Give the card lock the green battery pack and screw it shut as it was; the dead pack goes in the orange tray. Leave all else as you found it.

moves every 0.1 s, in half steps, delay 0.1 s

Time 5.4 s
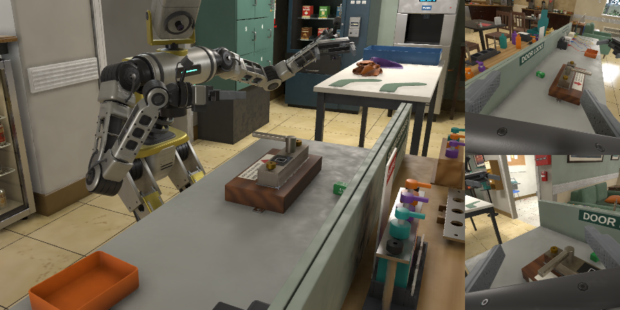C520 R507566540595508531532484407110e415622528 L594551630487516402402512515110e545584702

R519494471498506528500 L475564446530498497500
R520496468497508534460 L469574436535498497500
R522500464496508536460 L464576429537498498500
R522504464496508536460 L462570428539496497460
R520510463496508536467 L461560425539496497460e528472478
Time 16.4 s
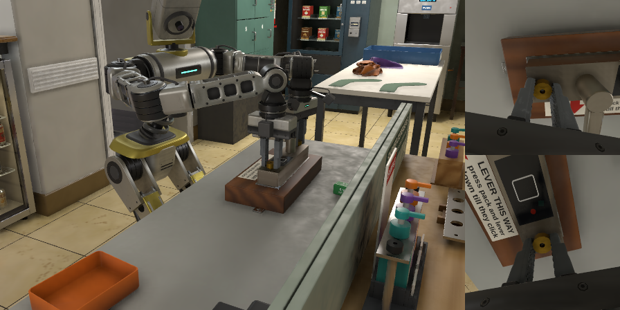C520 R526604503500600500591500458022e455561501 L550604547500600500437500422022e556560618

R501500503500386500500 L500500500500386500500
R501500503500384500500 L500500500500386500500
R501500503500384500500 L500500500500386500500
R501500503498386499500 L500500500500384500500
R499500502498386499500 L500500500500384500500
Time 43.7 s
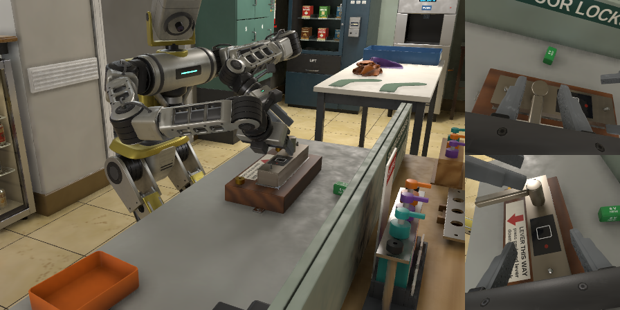C520 R530595510538561570588500453074e443574498 L541588535569562463453500412044e548541611

hold
L504512497
L509528495
L512540493
L512540493
L512536493
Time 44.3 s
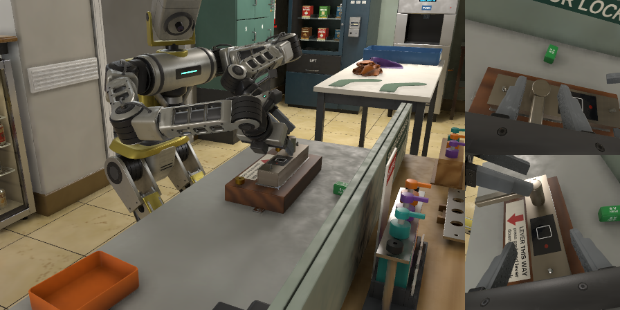C520 R530595510538561569588500453074e443574498 L543593534569562463453500412044e549544610

L512528495
L508518497
hold
hold
L500500500500500500460
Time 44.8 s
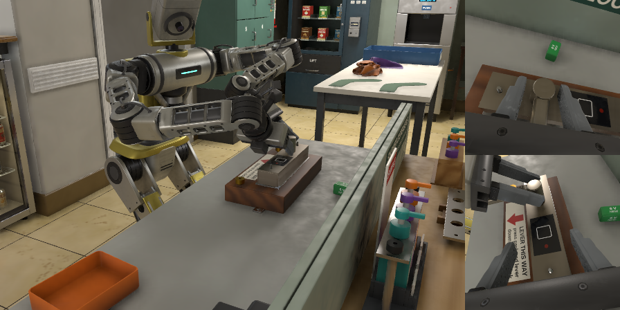C520 R530595510538561569588499453074e443574498 L545599533569562463453500412044e549547610

L500500500500500500460
L500500500500500500473
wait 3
L500492500
L500486500
L500478500
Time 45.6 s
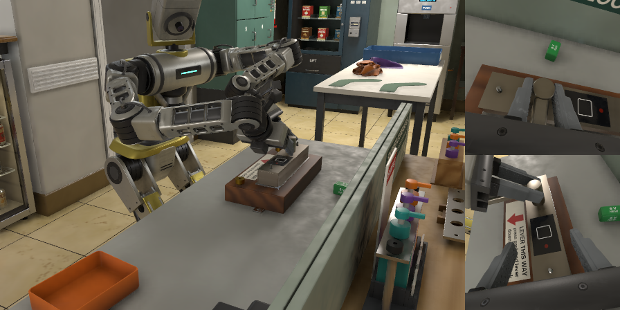C520 R530595510538561569588500453074e443574498 L545599533569562463453500412027e549547610

L500468500
L499468502
L502474501
L500472500e496478503
R500500500 L500470500
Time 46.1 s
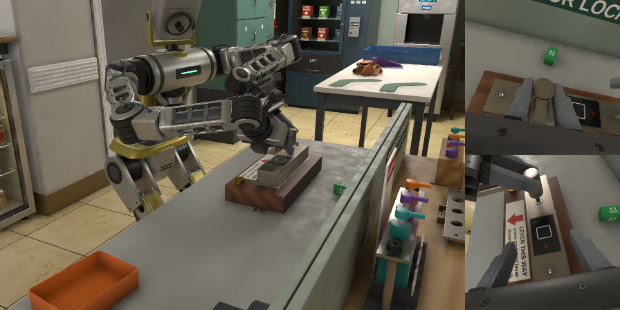C520 R530595510538561569588500453074e443574498 L545592533569562463453500412027e549544611

L500480500
hold
hold
hold
L509500522500498500500
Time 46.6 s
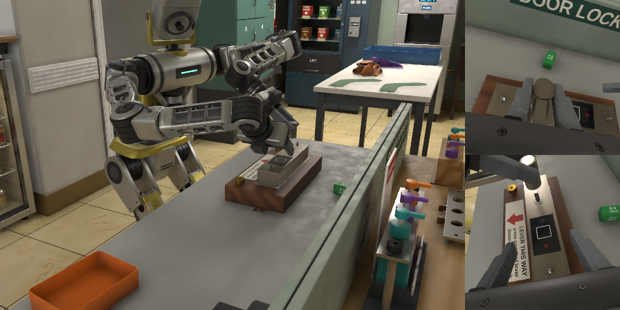C520 R530595510538561569588500453074e443573498 L545588533569562463453500412027e549541611

L522498546500496500500
L535496570500494500500
R503500504 L541496585500492500500
R509508518 L544498591500492500500
R519518538 L544498593502492501500
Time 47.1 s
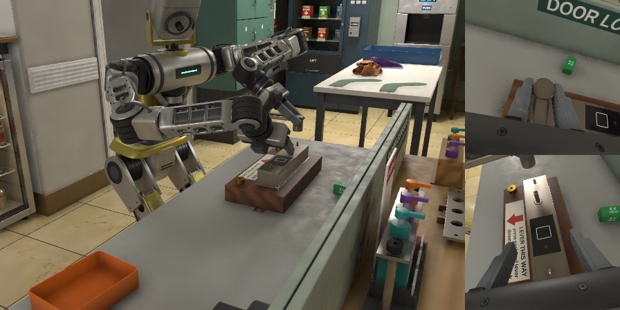C520 R531595510538561569588499453074e444573498 L553588549571561466457500410027e556540622

R530528557 L545498591502490501500e526492584
R534532566 L541496585500490500500
R533534561 L532496567
R525534548 L524498547501496498500
R516534530502500501500 L511500523
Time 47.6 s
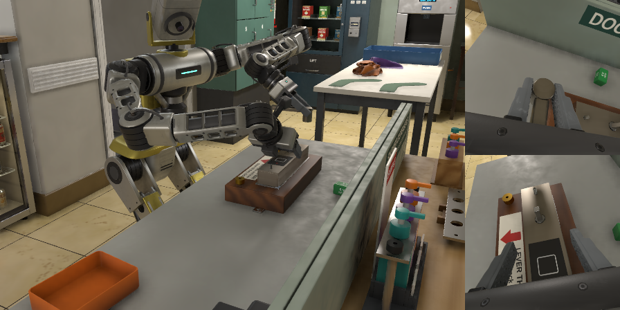C520 R539603525538561569588500453074e447578500 L563587570573561470463499407027e562540644

R509530518 L503500508502498501500
R504518506500500500500
R501508503
hold
R500500500500500500460
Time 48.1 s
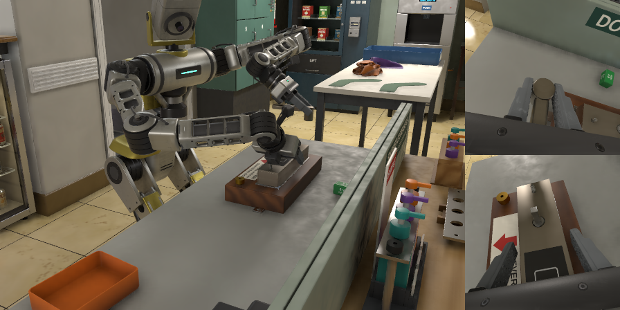C520 R540608529537561570588500453074e449581501 L564587572573562472464500407027e563540647

R500500500500500500460
R500500500500500500460
R500500500500500500490
R500500500500500500490
R500500500500500500490
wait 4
R500494500
R500486500
R500472500
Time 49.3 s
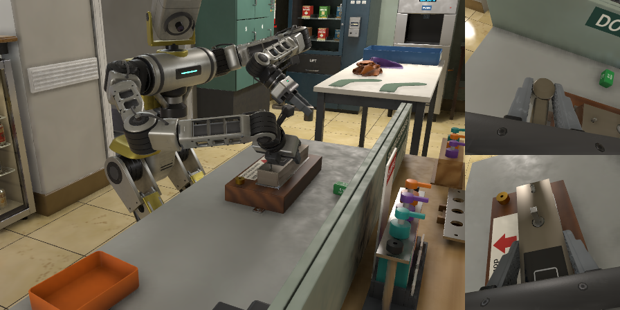C520 R540608529537561570588500453056e449581502 L564587572573562472464500407027e563540647

R500462500
R500444500
R497428501
R485418508
R467422517e475462483
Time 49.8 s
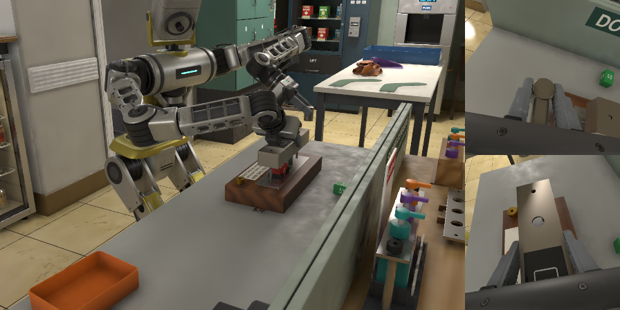C520 R540594529537561570588500453056e450576500 L564587572573562472464500407027e563540647

R440454531e443484479
R419490543e419502478
R407508548e410514483
R406510550e414510489
R409524549e413510495
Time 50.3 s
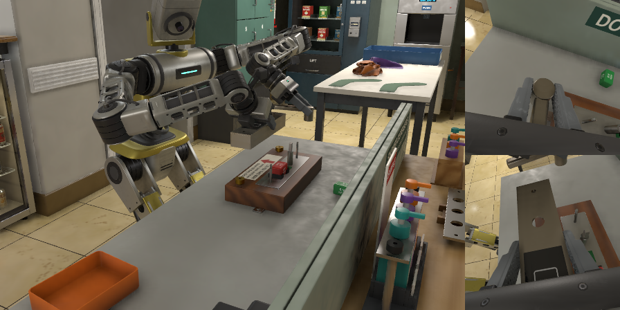C520 R521587539537561569588500452056e434573495 L564587572573562472464500407027e563540647

R418540544
R438566532
R459588520
R476600513
R487598509
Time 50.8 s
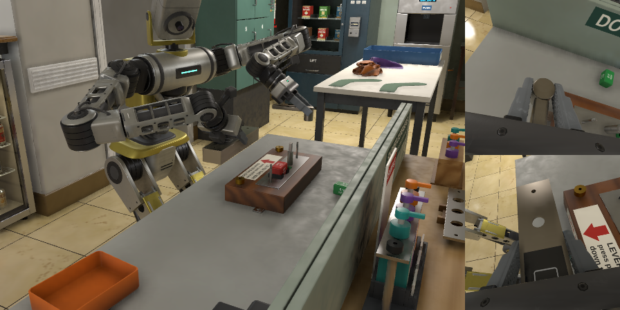C520 R505603548537561570588500453056e415577496 L564587572573562472464500407027e563540647

R494584504
R497564501
R498538499
R500516500
R501504498
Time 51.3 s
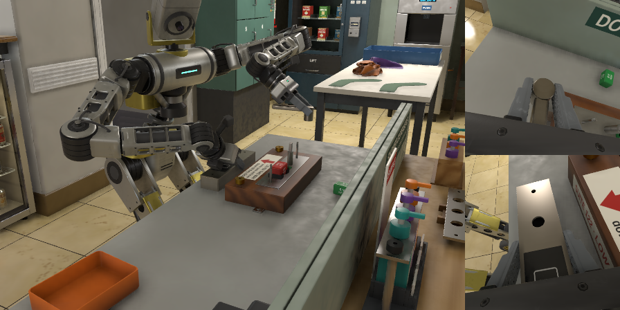C520 R503620549537561570588500453056e412584498 L564587572573562472464500407027e563540647

hold
hold
R500500500
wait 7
R500500500500500500518
hold
hold
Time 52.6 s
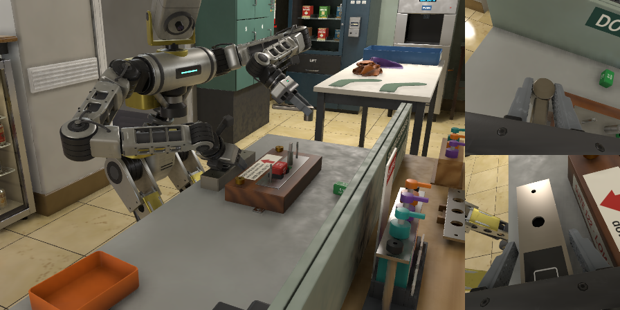C520 R503620549537561570588500453074e412584498 L564587572573562472464500407027e563540647

hold
R500496500
R501478498
R505456494
R511432487
R519420480500500500472
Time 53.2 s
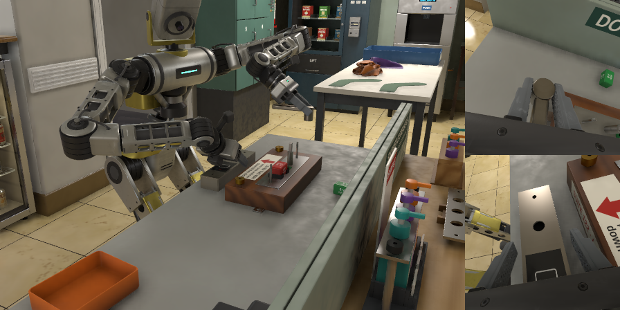C520 R504616548537561570588500453074e412582498 L564587572573562472464500407027e563540647

R536428464
R552448448
R565472436
R567492431
R568502429
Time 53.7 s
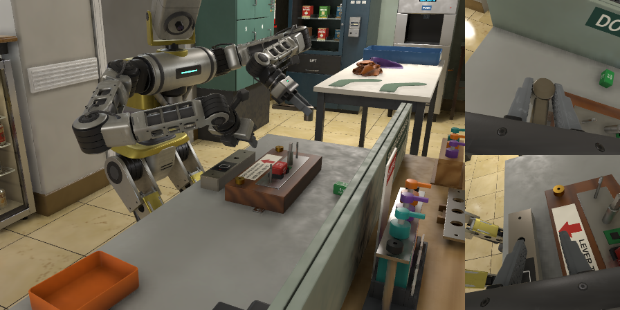C520 R515600537537561570588500453046e423579496 L564587572573562472464500407027e563540647

R567504431
R562510437
R554516449
R536528467
R522536482
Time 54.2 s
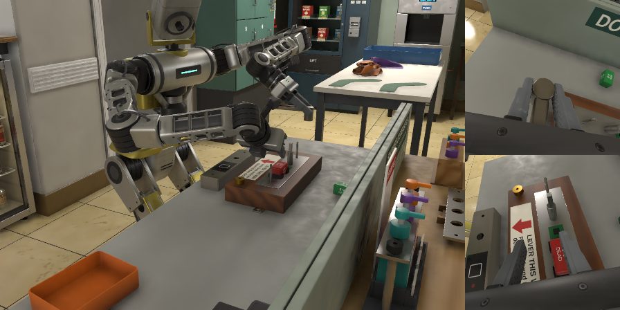C520 R531602520537561570588501453046e442579499 L564587572573562472464500407027e563540647

R510542494
R506536501
R501520503
hold
hold
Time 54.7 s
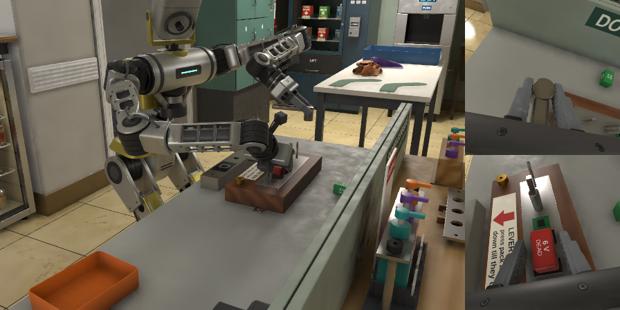C520 R535610518537561570588500453046e445582500 L564587572573562472464500407027e563540647

R500500500499500502460
R500500500499500502460
R500500500500500500463
hold
hold
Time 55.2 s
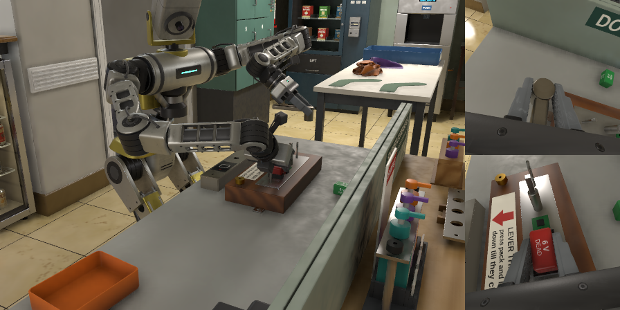C520 R535610518537561570588500453028e445581500 L564587572573562472464500407027e563540647

hold
R500492500
R500484500
R500474500
R500464500
R500470500
R500468500
R500478500
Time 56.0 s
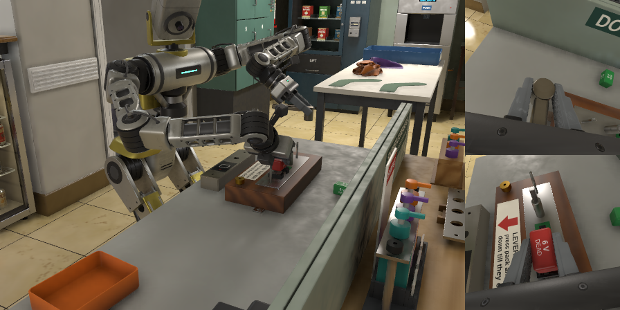C520 R535605518537561570588500453028e446579500 L564587572573562472464500407027e563540647

hold
hold
hold
R492480489500508500500
R483460476500518500500e461480483
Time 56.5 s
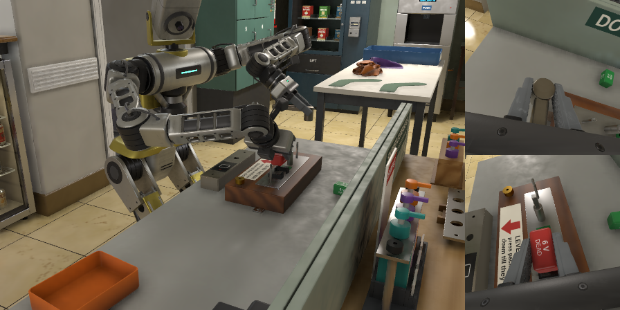C520 R535601518537561570588501452028e446578500 L564587572573562472464500407027e563540647

R467456455499528497500
R454468440500534500500
R443482425500538500500
R436494417501538498500
R432502416501536498500
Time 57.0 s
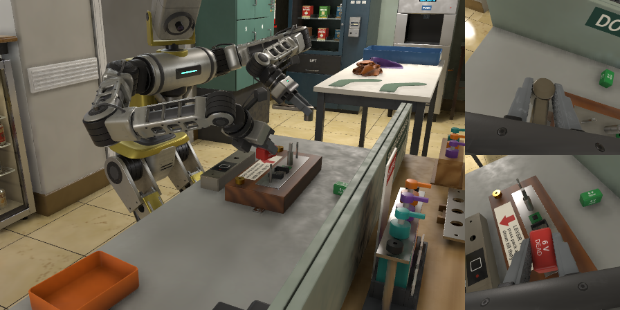C520 R524593503556562555570500429028e429574495 L564587572573562472464500407027e563540647

R432502416500536500500
R432502416500536500500
R430502415500538500500
R431504413500538500500
R431504413500538500500
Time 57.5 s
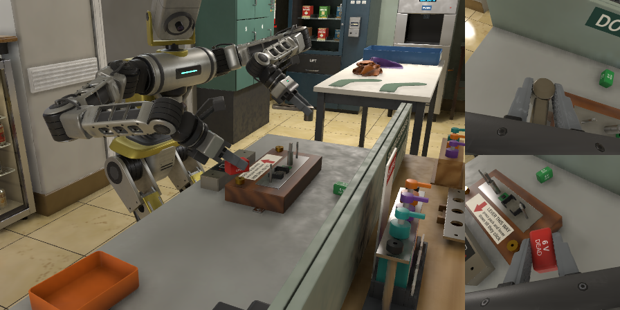C520 R505594480572561533542500409028e406572496 L564587572573562472464500407027e563540647

R430506415500536500500
R429508414500536500500
R429510414500538500500
R429510414500538500500
R429512414500538500500
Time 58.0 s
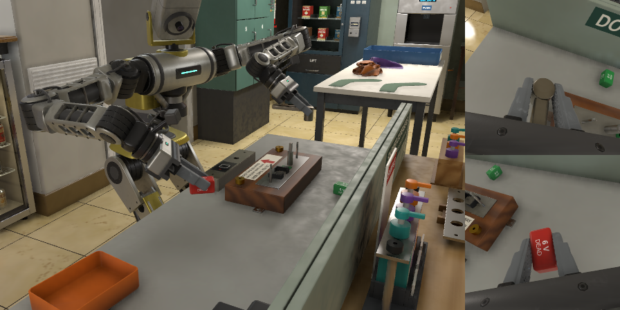C520 R486596457579561507509500400028e391567501 L564587572573562472464500407027e563540647

R429512414500538500500
R429514414500538500500
R428516416500536500500
R426518415500536500500
R426518415498538499500
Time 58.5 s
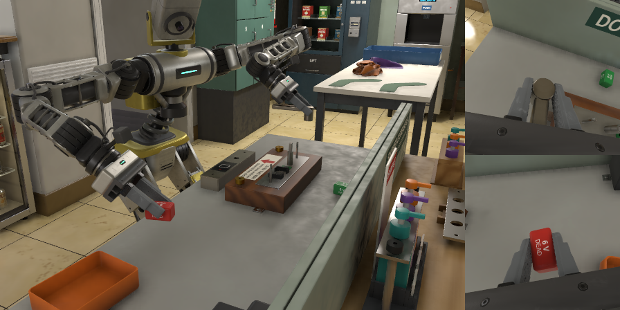C520 R467600434577561480475500403028e385564504 L564587572573562472464500407027e563540647

R426518415498538499500
R425520416500538500500
R427520417500538500500
R431518422500536500500
R446514438500528500500e520508490
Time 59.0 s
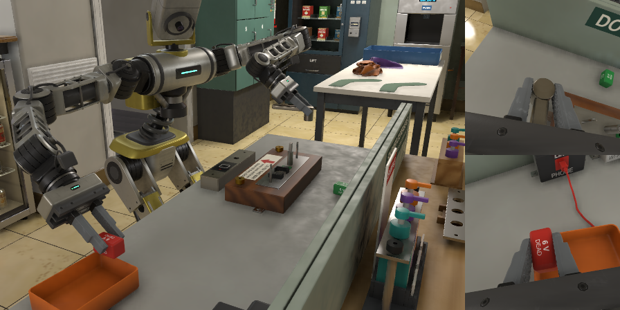C520 R447605411566560455443500418028e386566504 L564587572573562472464500407027e563540647

R463510457500520500500e517504493
R479504479e509500495
hold
hold
hold
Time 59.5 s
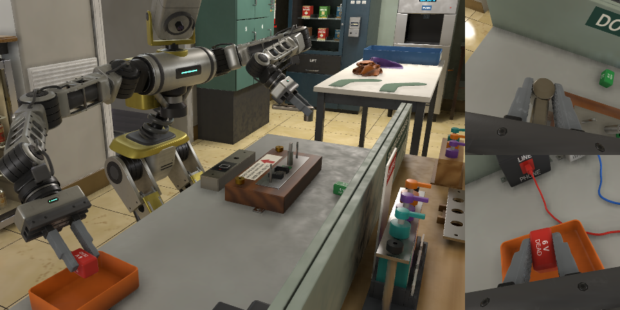C520 R440607403560560447434500425028e389567502 L564587572573562472464500407027e563540647

hold
hold
R504516500
R506532501
R504544500
R500546500
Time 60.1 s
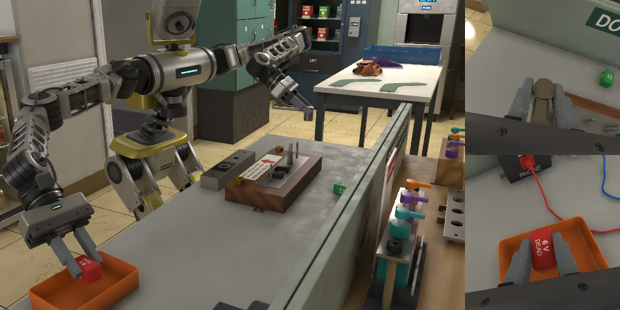C520 R441611403560560448434500425028e390568502 L564587572573562472464500407027e563540647

R500546500
R502540501
R500526500
R499514502
hold
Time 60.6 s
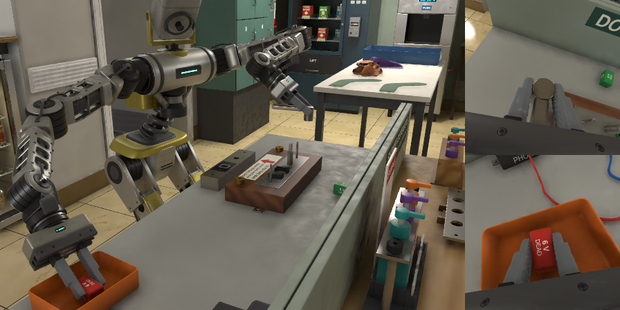C520 R441621403560560447434500425028e393572501 L564587572573562472464500407027e563540647

hold
R500500500500500500500
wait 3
R500502500500500500516
hold
R500500500
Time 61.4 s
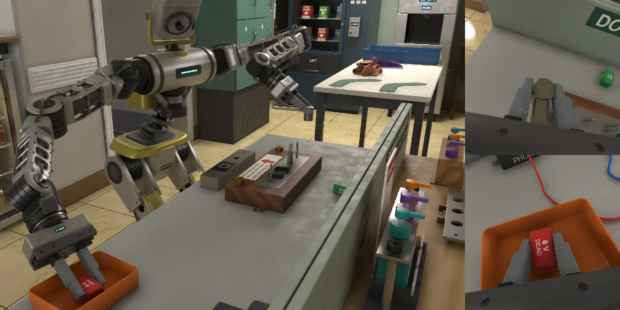C520 R441621403560560447434500425043e392572501 L564587572573562472464500407027e563540647

hold
R500498500
R503482504502500501500
R507460508501500503507
R525442521503500504500
R545438535503498504500
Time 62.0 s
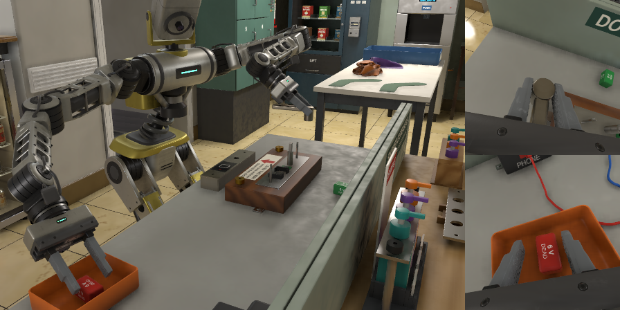C520 R442616405559561447434500425051e391570502 L564587572573562472464500407027e563540647

R565452550503498504500
R576472559
R585486564504500502500
R584490566
R585490566502498501500
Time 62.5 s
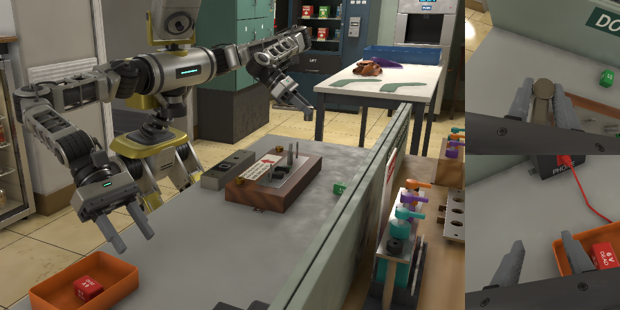C520 R461606419558564450434500425051e385564504 L564587572573562472464500407027e563540647

R584490566503498504500
R585488564
R583488563504500502500
R584490566504500502500
R584490566
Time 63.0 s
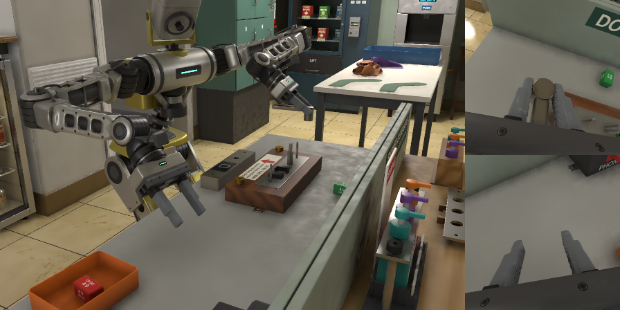C520 R484603437557567452435500424051e390566501 L564587572573562472464500407027e563540647

R585492564501498503500
R585494564503498504500e556510481
R584494566
R584496566503500504500
R584500566
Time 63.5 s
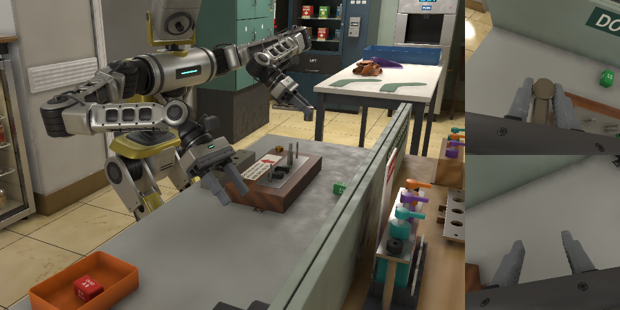C520 R506602454556569453436500423051e404570497 L564587572573562472464500407027e563540647

R584500566504498502500
R584504566504498502500
R584506566
R584508566501500503500
R582508565503498504500
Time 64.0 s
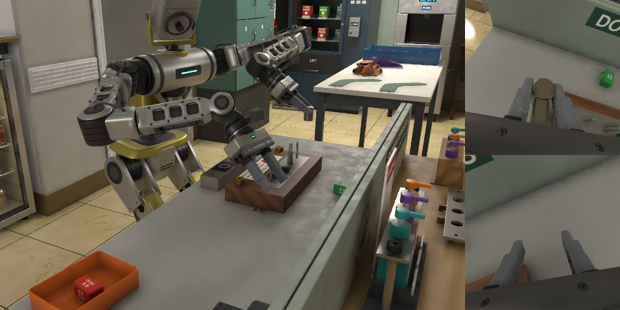C520 R529603472554571455436500423051e425574495 L564587572573562472464500407027e563540647

R582510565
R582514565501500503500
R584516566501500503500e586500529
R584516566502498501500
R582518565502498501500
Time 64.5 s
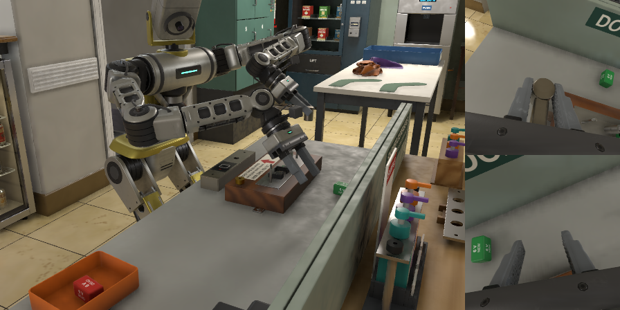C520 R551606489553573457437500422051e449576500 L564587572573562472464500407027e563540647

R582520565
R581520562501500503500
R576520559503498504500
R562516551
R545512535
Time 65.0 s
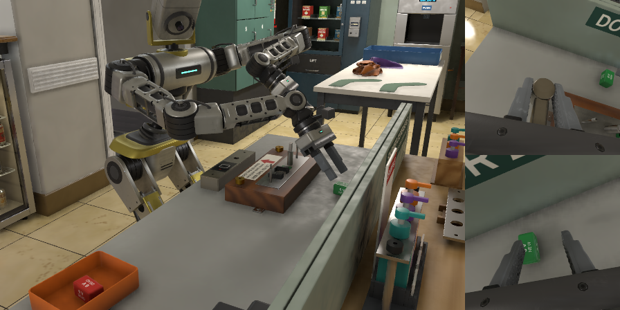C520 R572611505551575459438500422051e471576514 L564587572573562472464500407027e563540647

R524506519
R508502506
hold
hold
R501524498502500501494
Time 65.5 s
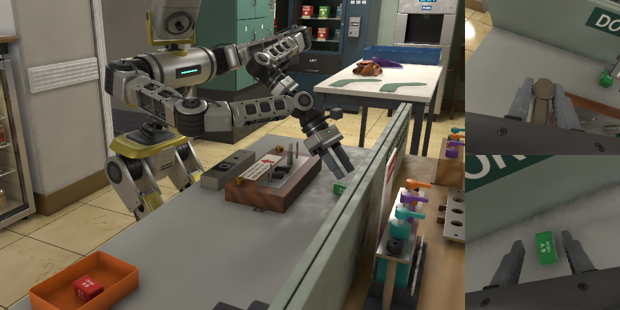C520 R577613509552575459438500422051e477576520 L564587572573562472464500407027e563540647

R502546496
R504552495
R504542495
R504524497
hold
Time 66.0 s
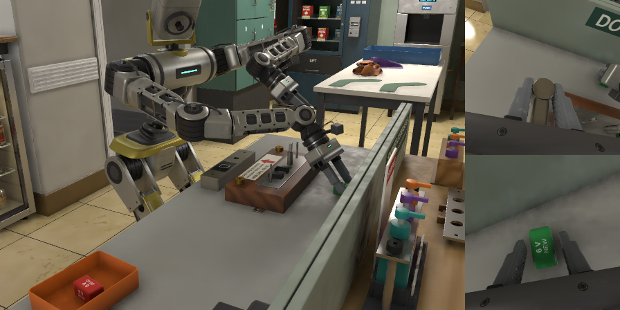C520 R577623508551576459438500422045e478580522 L564587572573562472464500407027e563540647

hold
R499498502500500500460
R500500500500500500460
R500500500500500500472
hold
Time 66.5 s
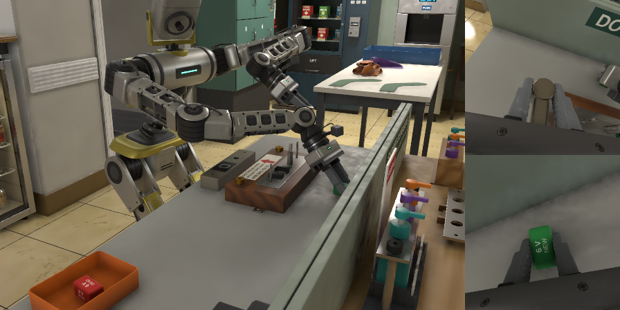C520 R578623508551576459438500422028e478580522 L564587572573562472464500407027e563540647

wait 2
R500474500500492500500
R499444502502486501500
R493416501502478501500
R487410505502472501500
R482434505504468502500
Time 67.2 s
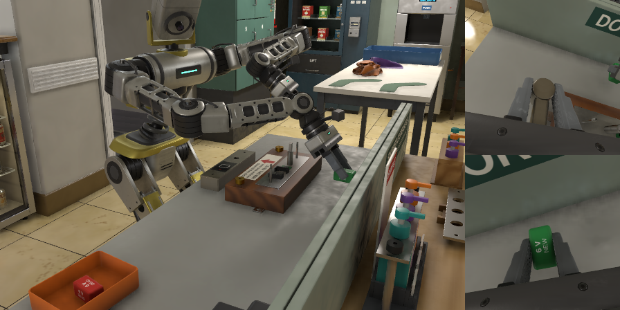C520 R577610508555576467448500414028e476576518 L564587572573562472464500407027e563540647

R481468506503464504500
R479488507503462504500
R474492507504462502500
R470494507504462502500
R467498508503462504500
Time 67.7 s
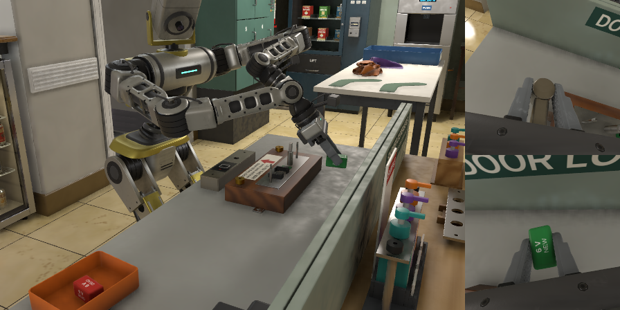C520 R571603510561578489479502402028e467573510 L564587572573562472464500407027e563540647

R467500508503462504500
R467500508503462504500
R465500507503462504500
R463498507503462504500
R462500508504462502500
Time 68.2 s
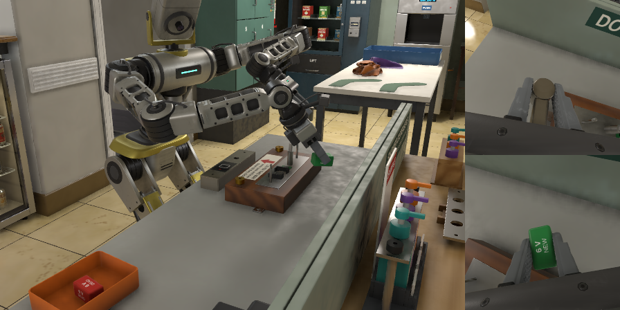C520 R562603512559580512514505401028e460575505 L564587572573562472464500407027e563540647

R462500508504462502500
R463500507503462504500
R463498507503462504500
R462498508503462504500
R462498506503462504500
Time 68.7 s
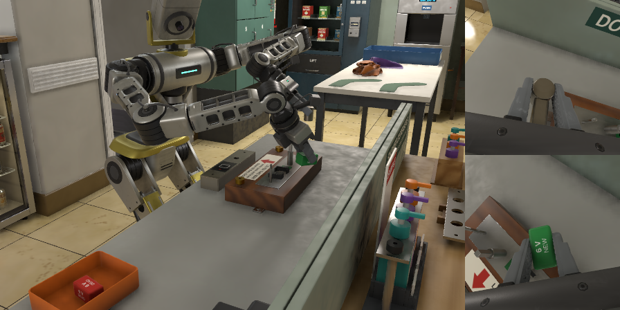C520 R552603515549580534547508412028e455576503 L564587572573562472464500407027e563540647

R462498506503462504500
R462498506503462504500
R461498507503462504500
R462498506504464502500
R462500504504464502500
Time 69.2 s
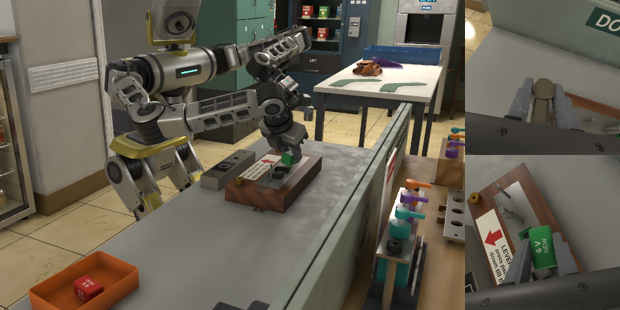C520 R541602516532580551574512434028e455575503 L564587572573562472464500407027e563540647

R464502505503466504500
R475512506501476503500
R485518504500486500500
R491516500500494500500
hold
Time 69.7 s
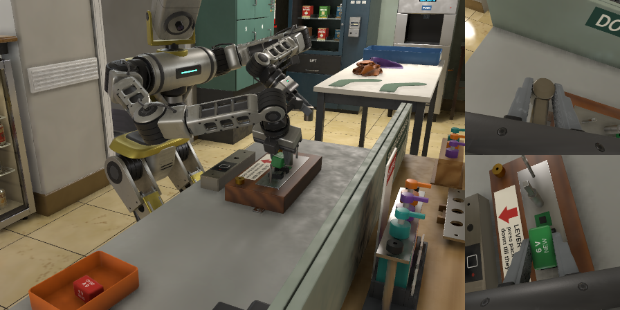C520 R534605517519580557587514453028e456575503 L564587572573562472464500407027e563540647

hold
hold
R501504498499500502500
R503508499498498504500
R503510499
R502510501
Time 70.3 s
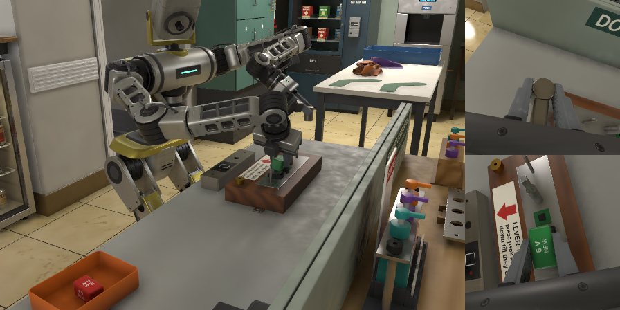C520 R534606517517580557587515453028e456576503 L564587572573562472464500407027e563540647

R504506502
R505502503500500496500
R504502502499500488500
R500504500501500480500
R498506499502500479500
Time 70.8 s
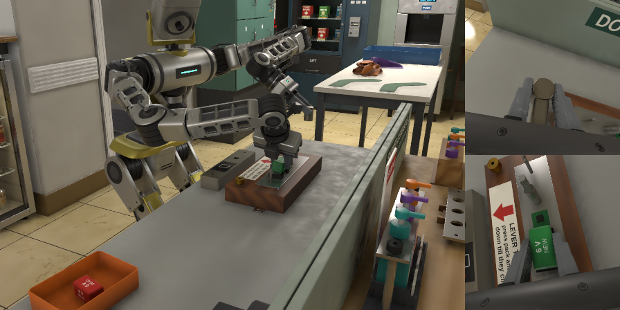C520 R535608517521580557588510454028e456577503 L564587572573562472464500407027e563540647

R498510499500502482500
R498516499501502489500
R499520497
R499522497
L501500498500500500500
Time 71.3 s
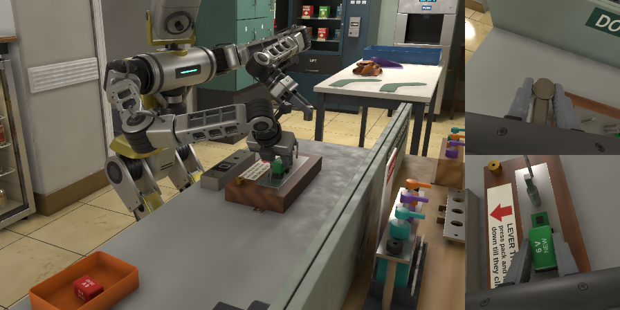C520 R535608517531576557588499453028e449581501 L564587572573562472464500407027e563540647

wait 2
R499510497
R499498497499500506500
R499492497499500515500
R500486500498500521500
R500486500498500521500
